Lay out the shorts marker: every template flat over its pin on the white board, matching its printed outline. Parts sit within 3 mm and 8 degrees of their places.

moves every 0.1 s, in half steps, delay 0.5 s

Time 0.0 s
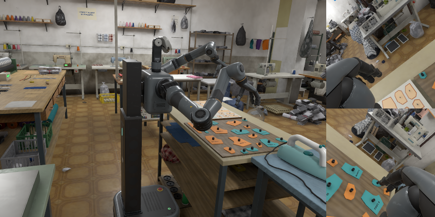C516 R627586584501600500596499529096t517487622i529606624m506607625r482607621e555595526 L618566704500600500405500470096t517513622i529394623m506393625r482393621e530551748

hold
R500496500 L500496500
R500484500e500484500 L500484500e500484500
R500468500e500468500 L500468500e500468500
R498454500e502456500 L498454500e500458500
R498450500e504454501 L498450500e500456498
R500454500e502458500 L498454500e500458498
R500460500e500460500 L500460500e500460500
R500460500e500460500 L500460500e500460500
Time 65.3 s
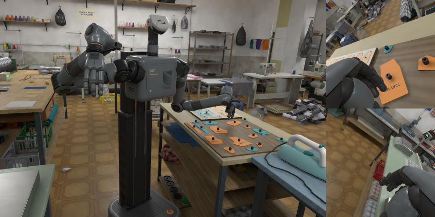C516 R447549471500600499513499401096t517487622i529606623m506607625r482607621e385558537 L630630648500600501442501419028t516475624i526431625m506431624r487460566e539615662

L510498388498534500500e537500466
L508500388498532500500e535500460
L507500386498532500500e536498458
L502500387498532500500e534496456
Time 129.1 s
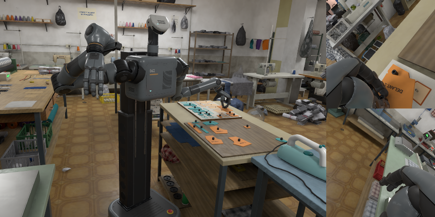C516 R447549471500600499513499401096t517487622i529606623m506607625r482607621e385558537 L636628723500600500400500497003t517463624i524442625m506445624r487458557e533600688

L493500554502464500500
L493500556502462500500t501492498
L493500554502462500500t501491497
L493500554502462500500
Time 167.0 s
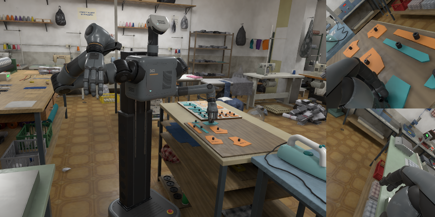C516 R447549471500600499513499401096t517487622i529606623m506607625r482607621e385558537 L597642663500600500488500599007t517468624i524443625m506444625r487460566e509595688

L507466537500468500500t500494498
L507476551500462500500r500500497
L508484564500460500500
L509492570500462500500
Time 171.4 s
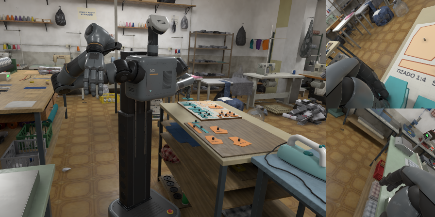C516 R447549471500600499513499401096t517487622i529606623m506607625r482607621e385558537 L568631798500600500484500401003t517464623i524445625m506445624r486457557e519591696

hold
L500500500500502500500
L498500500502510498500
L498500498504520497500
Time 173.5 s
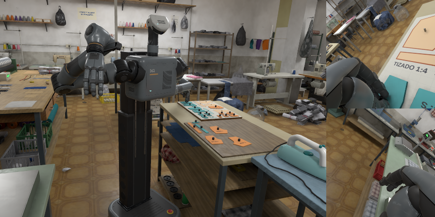C516 R447549471500600499513499401096t517487622i529606623m506607625r482607621e385558537 L567640799503600504475505403003t517464623i524445625m506444624r486457557e517593693

Lt500502500i500498500m500498500
Lt500502500i500498500m500497500
Lt500503500i500497500m500497500
L500494500t500510500i501488499m500490500r500501503
L502482498t500514501i501486499m500487500r500501505
L507464495500502500500t500510501i501491500m500490500r500501505
L516456486500506500500t499502500m500497500r500501505
L532464468500508502500i500501500r500501504
L551478450500512502500r500501504
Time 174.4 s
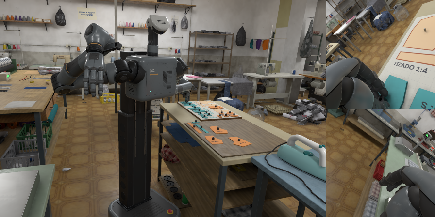C516 R447549471500600499513499401096t517487622i529606623m506607625r482607621e385558537 L567639799503600504475504403012t517468623i525440625m506439624r486457557e517593693

L569490434500514500500t500499500r500501503
L577498421500514500500
L578502415500512502500
L576500415500512502500
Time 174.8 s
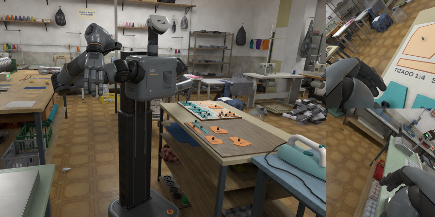C516 R446549471500600499513499401096t517487622i529606623m506607625r482607621e385558537 L572631794503600504471504404029t517476623i526431625m506431624r487459564e515592693

L574500413498514500500
L570500410498514500500
L566500408498512502500
L566500408500512502500
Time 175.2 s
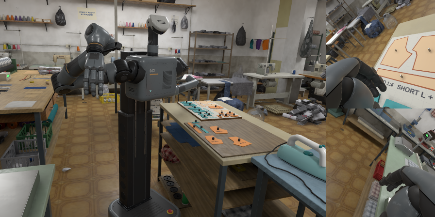C516 R447549471500600499513499401096t517487622i529606623m506607625r482607621e385558537 L586631779503600504463505407028t517475623i526431624m506431624r487460567e516598688

L563500405500514500500
L559500403498514500500
L555500400498512502500
L555500400500512502500
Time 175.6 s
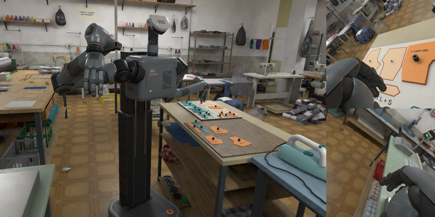C516 R447549471500600499513499401096t517487622i529606623m506607625r482607621e385558537 L601630760502600503454504411028t517475623i526431624m506431624r487460567e519603682

L552500398500514500500
L548500397498514500500
L542500394498512502500
L540500392498514502500
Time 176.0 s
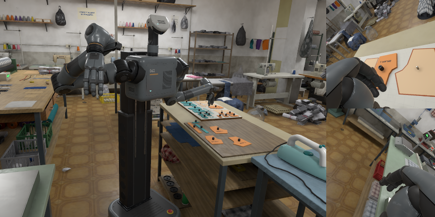C516 R447549471500600499513499401096t517487622i529606623m506607625r482607621e385558537 L614630739502600503446504416028t517475623i526431624m506431624r487460567e522607677

L536500392498514500500
L532500393500512500500
L528498391500512502500e509504491
L525498388498514502500e505490525
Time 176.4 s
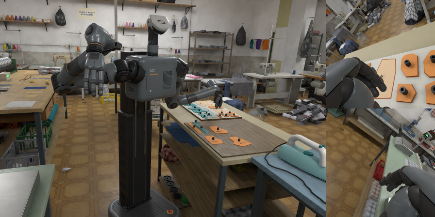C516 R447549471500600499513499401096t517487622i529606623m506607625r482607621e385558537 L625630716502600503438503422028t517475623i526431624m506431624r487460567e526611670

L520500392498514502500e504480545
L514502389498512500500e514486534
L510502388498512500500e520500503
L509500386498514502500e525510479
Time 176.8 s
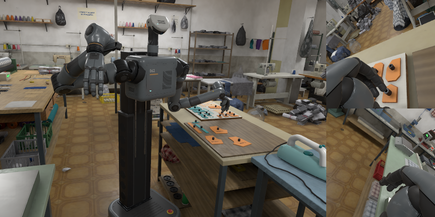C516 R447549470500600499513499401096t517487622i529606623m506607625r482607621e385558537 L632630693502600502431503428028t517475623i526431624m506431624r487460567e529614665

L507498386500514502500e528512469
L502500387500514502500e526514467
L498500387498514500500e525514465
L495500386498512500500e525512463
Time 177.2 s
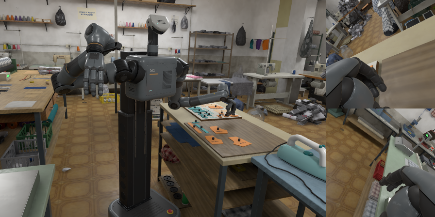C516 R446549471500600499513499401096t517487622i529606623m506607625r482607621e385558537 L635631669502600502424502435028t517475623i526431624m506431624r487460567e532612670

L490500388498512502500
L488500388498514502500
L485500385498514502500
L482500387500512500500
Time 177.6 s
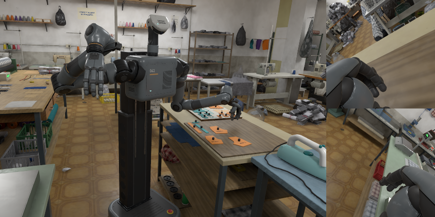C516 R447549471500600499513499401096t517487622i529606623m506607625r482607621e385558537 L636630641501600501417502444028t517475623i526431624m506431624r487460567e537615663

L480498389500512500500e525504459
L478500390498514502500e534500472
L477506400498514502500e533498478
L477512412498514502500e521498475
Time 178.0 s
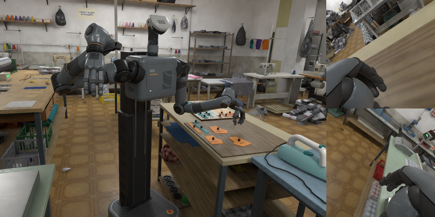C516 R447549471500600499513499401096t517487622i529606623m506607625r482607621e385558537 L633631619500600501413501451028t517475623i526431624m506431624r487460567e542617654

L481520431498514500500
L484528450500512500500
L490528470500508500500
L494522483498506500500
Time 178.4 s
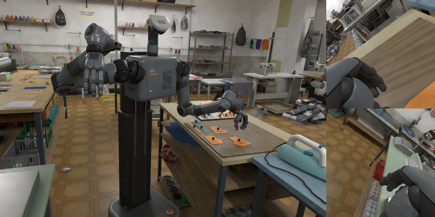C516 R447549470500600499513499401096t517487622i529606623m506607625r482607621e385558537 L629631596500600501409500459028t517475623i526431624m506431624r487460567e549617647

L499514494
hold
hold
hold
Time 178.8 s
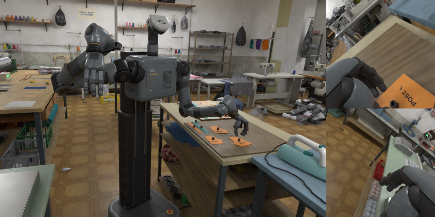C516 R447549470500600499513499401096t517487622i529606623m506607625r482607621e385558537 L625636584500600501405501467028t517475623i526431624m506431624r487460567e549617643

L502510502t500496500i500504500m500504500
L502518502
L502520502t500496500i500504500m500505500
L502516500t500496500i500504500m500505500
Lt500496500i500504500m500505500
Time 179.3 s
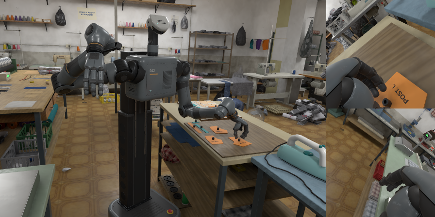C516 R447549471500600499513499401096t517487622i529606623m506607625r482607621e385558537 L625638583500600500405500469028t517475623i526431624m506431624r487460567e549617644

Li500504500m500505500
Lt500496500i500505500m500505500
L500500500t500496500i500504500m500505500
Lt500496500i500505500m500505500
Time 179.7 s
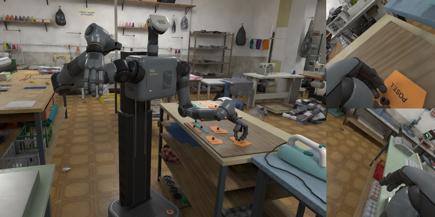C516 R447549471500600499513499401096t517487622i529606623m506607625r482607621e385558537 L626641584500600500405500469019t517471623i525435624m506436624r487460567e548617644

Lt500501500i500505500m500505500
Lt500498499i500501499m500501499
L500498500t501493498i500502499m500502499r500500498
L500490500t501487496i500502498m500502498r500500497
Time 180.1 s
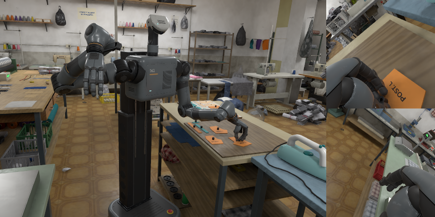C516 R447549471500600499513499401096t517487622i529606623m506607625r482607621e385558537 L626642584500600500405500469010t517467623i525440625m506442624r487460567e548617644

L500476502i500504499m500503498
L503462506500502500500t501490497i500505498m500504498r500500497
L508454515500506500500t500492498i500506498m500505498r500500497
L516456532500514500500e517494528
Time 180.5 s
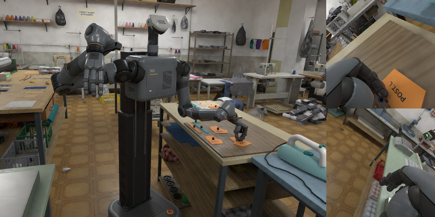C516 R447549471500600499513499401096t517487622i529606623m506607625r482607621e385558537 L626642584500600500405500469007t517467624i524443625m506445625r487460567e548617644

L526466552500520500500r500500497
L537476575500522500500
L545486592500524500500
L548494599500524500500m500504498r500499497
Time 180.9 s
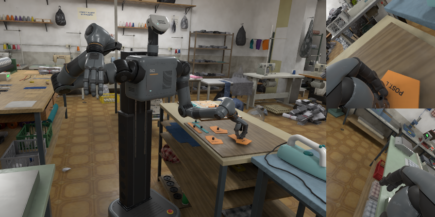C516 R447549470500600499513499401096t517487622i529606623m506607625r482607621e385558537 L626636584500600500405500470004t517463623i524442624m506444624r487460563e550617644

L548498597500522500500
L543500588500522500500
L537500575500522498500e495476558
L527500558500522498500r500499499
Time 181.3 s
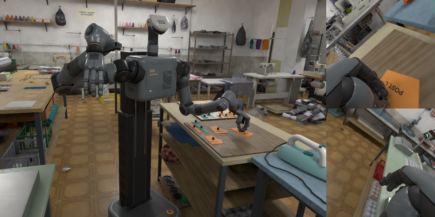C516 R447549470500600499513499401096t517487622i529606623m506607625r482607621e385558537 L632629597500600500401500484003t517464623i524443624m506445624r487460560e551615656

L519500541500522500500
L510498519500514500500
L503498506
hold
